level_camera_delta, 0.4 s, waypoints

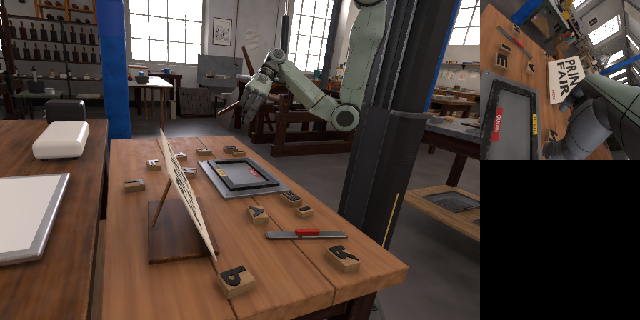R 46 197 1002, -36 93 -7, -19 -14 -97, 43, tips 20 13 149, 20 99 150, 8 52 90, -14 48 79. Base. Camera 403, 3 34 94, 100 -8 0

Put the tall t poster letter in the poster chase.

R467529573532524491501t500500500i499500500m500500500r500500500
